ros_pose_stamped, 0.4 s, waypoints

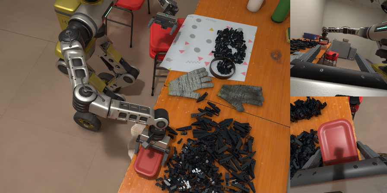R 510 -490 806, -1 -43 -90, -100 0 1, 110. L 329 130 895, 0 -98 21, -100 0 0, 110. Camera 602 -852 1909, -17 49 -86, 93 36 2
right_pose: {position: {x: 0.5105, y: -0.4897, z: 0.8063}, orientation: {x: 0.690, y: -0.691, z: 0.151, w: 0.157}}
right_gripper: {position: 0.1100}
left_pose: {position: {x: 0.3293, y: 0.1296, z: 0.8953}, orientation: {x: 0.442, y: -0.445, z: 0.552, w: 0.550}}
left_gripper: {position: 0.1100}

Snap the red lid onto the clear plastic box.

right_pose: {position: {x: 0.4946, y: -0.4851, z: 0.8666}, orientation: {x: 0.690, y: -0.691, z: 0.152, w: 0.156}}
left_pose: {position: {x: 0.3296, y: 0.1297, z: 0.8951}, orientation: {x: 0.442, y: -0.445, z: 0.552, w: 0.550}}
